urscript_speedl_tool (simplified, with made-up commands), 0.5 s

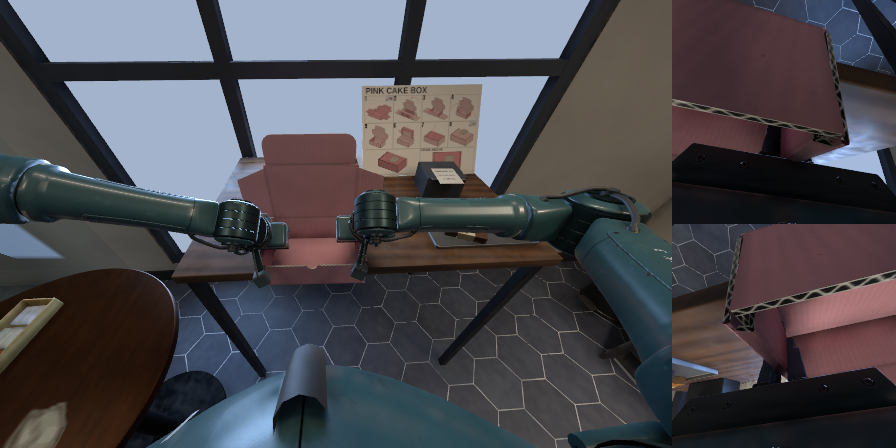R 54 384 383, -2 81 59, -100 0 -3, 9. L -156 400 373, -2 82 57, -100 0 -4, 9. Base. Head -6 42. Camera 1262, 0 67 75, 100 0 0

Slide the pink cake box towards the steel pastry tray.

right: speedl(in_tool([0.030, 0.000, 0.040, 0.00, 0.01, 0.01]), a=5)
right: rq_move(241)
left: speedl(in_tool([0.000, 0.000, 0.000, 0.00, 0.00, 0.00]), a=5)
left: rq_move(237)
set_base([0.000, 0.000, 0.000])
set_head([0.00, 0.00])
